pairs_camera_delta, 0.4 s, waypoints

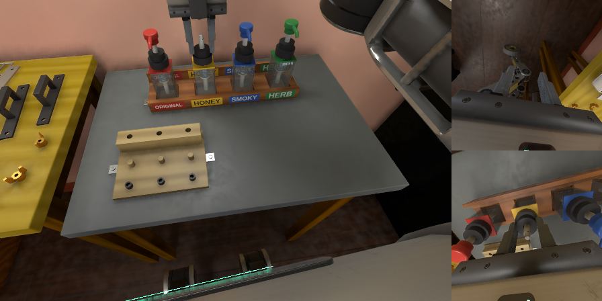R -56 -240 477, 0 56 83, 99 -12 8, 35. L -526 259 160, 17 52 84, -20 -81 55, 45. Base. Head -11 56. Camera 1211, 0 -56 -83

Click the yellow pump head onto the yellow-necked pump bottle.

R: position x=+0 y=+0 z=+1 rotation rx=+0.5 ry=+0.0 rz=+0.0 grip=+10 | L: position x=+0 y=+0 z=+0 | base forward=+0 left=+0 turn_left=+0.0
